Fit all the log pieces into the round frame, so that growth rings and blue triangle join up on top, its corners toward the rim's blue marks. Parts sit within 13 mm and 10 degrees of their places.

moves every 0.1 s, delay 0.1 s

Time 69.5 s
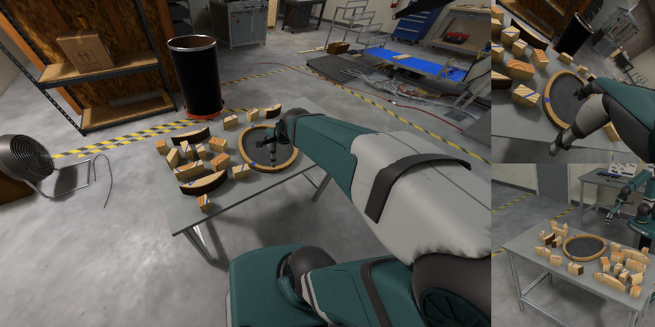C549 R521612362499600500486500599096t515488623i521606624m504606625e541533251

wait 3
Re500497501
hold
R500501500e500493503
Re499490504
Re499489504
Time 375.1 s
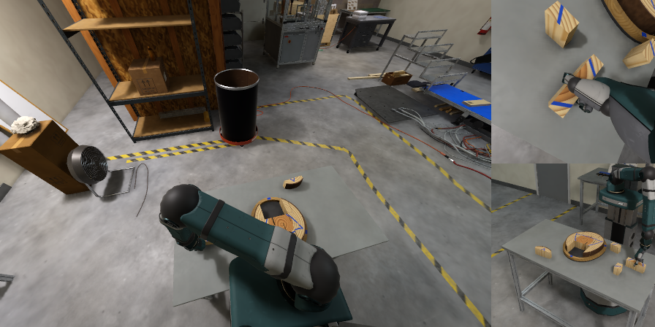C549 R429733308441580491579560512000t566583581i523552577m505552579e463590296

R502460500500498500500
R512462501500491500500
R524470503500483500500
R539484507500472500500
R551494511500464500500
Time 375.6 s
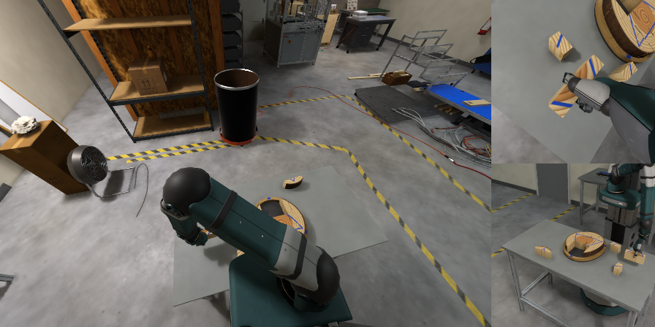C549 R437716309443580480575560527000t566583581i523552577m505552579e470574296

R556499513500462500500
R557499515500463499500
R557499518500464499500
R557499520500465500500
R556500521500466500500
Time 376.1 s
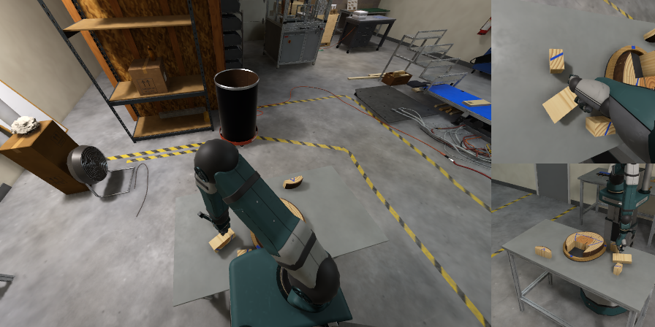C549 R468715316469580448541560569000t553589578i522552577m505552579e484568312

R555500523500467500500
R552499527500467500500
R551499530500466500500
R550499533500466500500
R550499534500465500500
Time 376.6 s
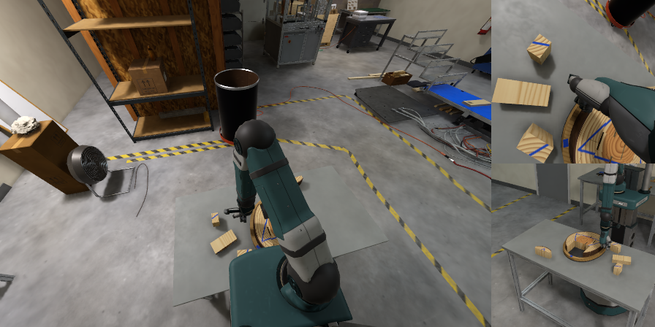C549 R498714331505580440493560580000t553589577i522552577m505552579e504567328

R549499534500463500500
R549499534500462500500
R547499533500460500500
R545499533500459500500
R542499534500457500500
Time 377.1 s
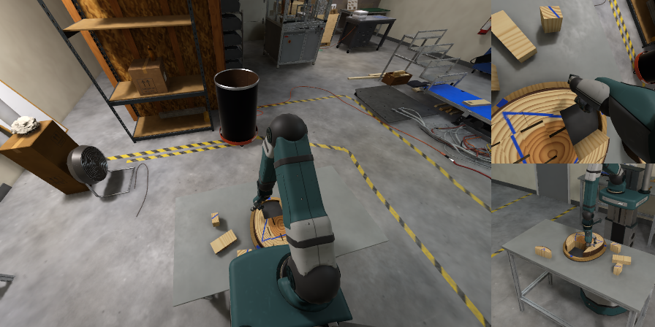C549 R526714350543580458443560556000t552589577i522552577m505552579e525569337

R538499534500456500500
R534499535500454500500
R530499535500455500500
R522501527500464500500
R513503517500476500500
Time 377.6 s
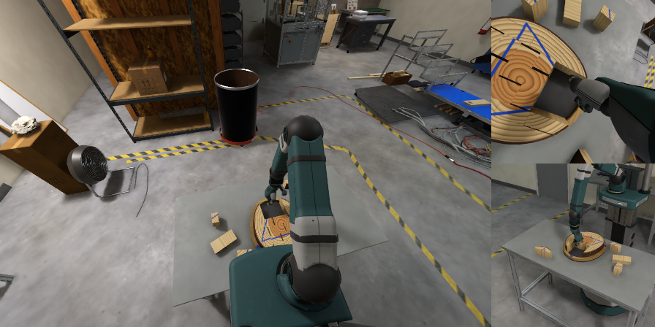C549 R545714371560580502420560497000t552589577i522552577m505552579e537572340

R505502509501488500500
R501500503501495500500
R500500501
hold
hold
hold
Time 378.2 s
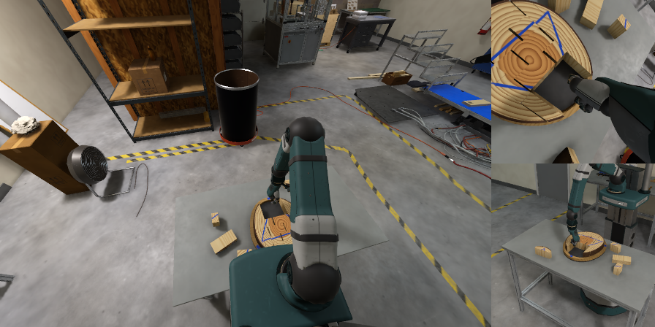C549 R548714375559580513422560484000t553589577i522552577m505552579e539574341

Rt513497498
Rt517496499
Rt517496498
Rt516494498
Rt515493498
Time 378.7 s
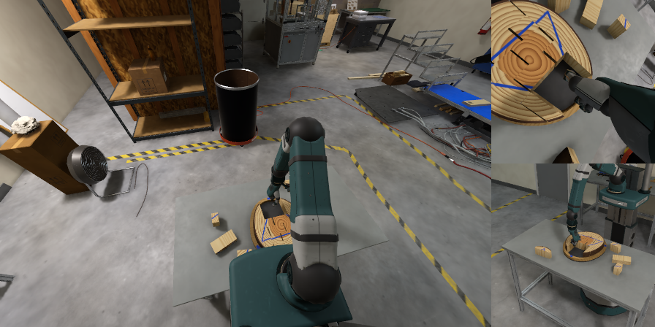C549 R548714375559580513422560484000t570585576i522552577m505552579e539574341

Rt515492498
Rt513492497
Rt511492497
Rt509493497
Rt508493497
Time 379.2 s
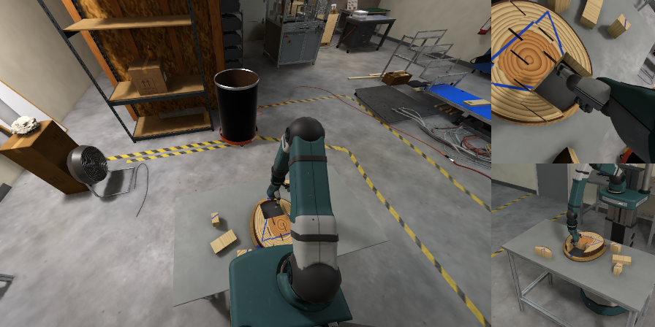C549 R548714375559580513422560484000t590574572i522552577m505552579e539574341

Rt508493497
Rt507493497
R499499500500499500500t507493497
R491499502500495500500t506493497
R480498504500489500500t504495497
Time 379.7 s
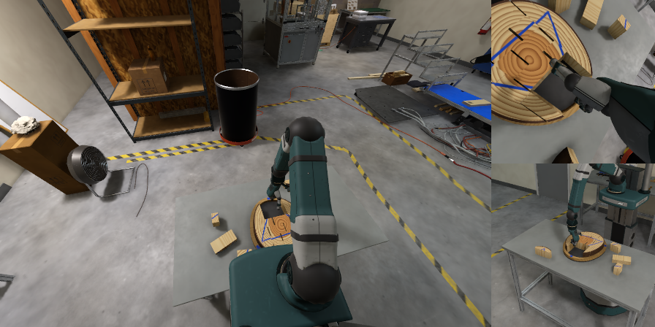C549 R547714375559580513422560483000t601563568i522552577m505552579e538574341

R462495506500480500500
R445493508500471500500
R428492509500462500500
R416490508500456500500
R410489505500454500500
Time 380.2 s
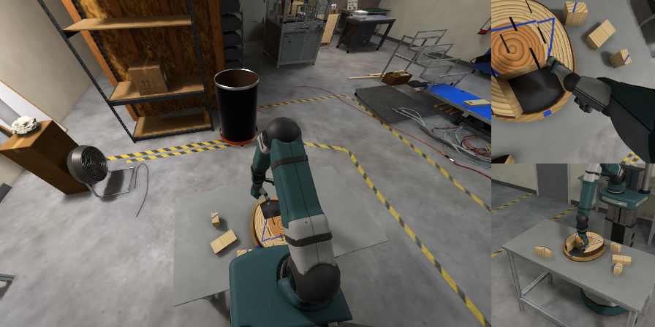C549 R518711380544580541441560446000t604560565i522552577m505552579e522573339

R409489502500454500500
R410490498500456500500
R413490496500458500500t501500499
R415489494500459500500
R420489493500461500500
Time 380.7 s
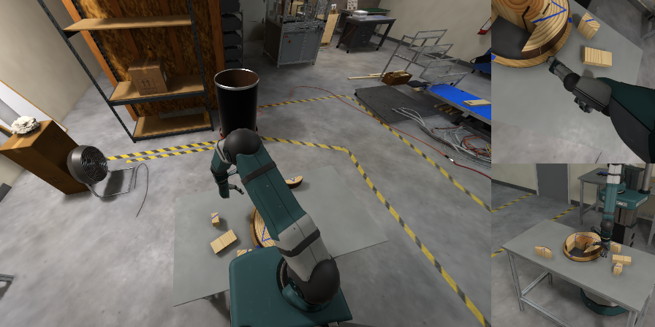C549 R467705380500580560501560420000t605559565i522552577m505552579e497575329

R432491492500467500500
R445493493501473501500
R464495495501482501500
R479497498501490501500
R489498499500495500500
